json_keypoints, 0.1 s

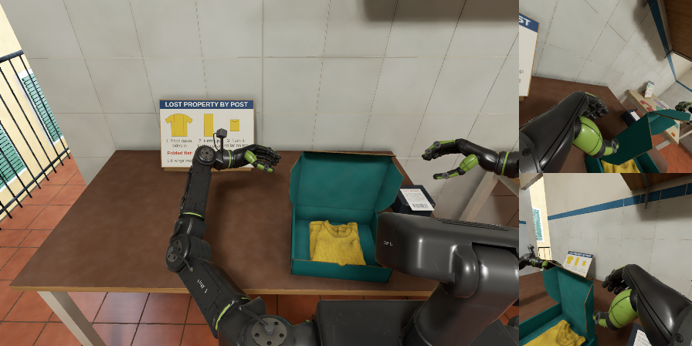R 488 -239 1119, 16 74 -65, 86 21 46, 47, tips 15 16 124, 21 78 126, 4 78 125, -13 78 121, -28 80 109. L 605 192 1045, -28 -90 -32, -95 30 -1, 53, tips 15 -13 124, 21 -81 125, 4 -81 125, -13 -81 122, -27 -83 109. Base. Camera -155 229 1572, 80 1 -60, 1 -100 -1
{"right": {"points": [468.2, -327.8, 1197.2, 458.9, -246.4, 1103.3, 517.0, -232.0, 1134.2], "thumb": [14.8, 15.8, 124.4], "index": [20.9, 78.3, 125.6], "middle": [3.7, 78.0, 125.4], "ring": [-12.7, 78.5, 121.5], "little": [-27.9, 80.5, 108.7]}, "left": {"points": [639.1, 301.0, 1083.2, 570.7, 203.3, 1044.3, 640.2, 181.5, 1045.2], "thumb": [15.1, -12.9, 124.5], "index": [21.0, -80.6, 125.4], "middle": [3.9, -81.0, 125.3], "ring": [-12.6, -81.3, 121.7], "little": [-27.5, -83.0, 109.3]}, "base": [0.0, 0.0, 0.000]}

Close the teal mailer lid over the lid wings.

{"right": {"points": [486.5, -337.0, 1181.3, 461.9, -250.5, 1095.0, 522.5, -234.3, 1120.5], "thumb": [15.1, 16.5, 124.0], "index": [20.9, 78.5, 125.6], "middle": [3.7, 78.1, 125.4], "little": [-28.0, 80.6, 108.7]}, "left": {"points": [639.3, 296.9, 1085.3, 568.9, 201.1, 1045.8, 636.9, 177.7, 1046.7], "thumb": [15.0, -13.3, 124.5], "index": [21.0, -80.7, 125.4], "middle": [3.9, -80.4, 125.3], "ring": [-12.6, -81.0, 121.7], "little": [-27.5, -83.1, 109.3]}}
